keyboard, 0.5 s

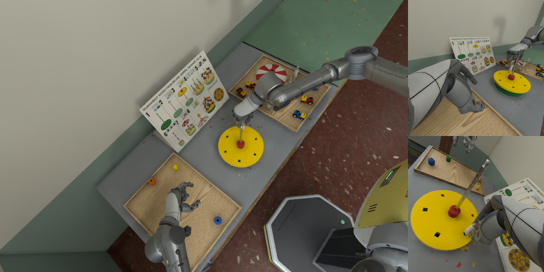R 64 897 501, -3 100 -2, -93 -4 -35, 5, tips 16 34 134, 17 62 135, 7 48 68, -12 47 60. L -144 840 181, 53 75 39, 40 18 -90, 31, tips 13 -18 134, 17 -84 135, 7 -47 80, -11 -44 71. Base. Camera 1013, -11 89 45, 99 13 0

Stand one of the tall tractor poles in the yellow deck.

R> a3 f10 w2 k1 q1 l2 x5
